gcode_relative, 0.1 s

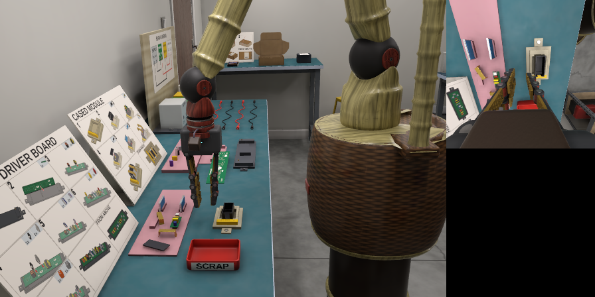R 486 217 893, -1 0 -100, -100 6 1, 26. Camera 394 1150 1339, 4 -94 -33, -100 -3 -4

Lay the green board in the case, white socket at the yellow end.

G91 G1 X16.5 Y5.1 Z-1.0
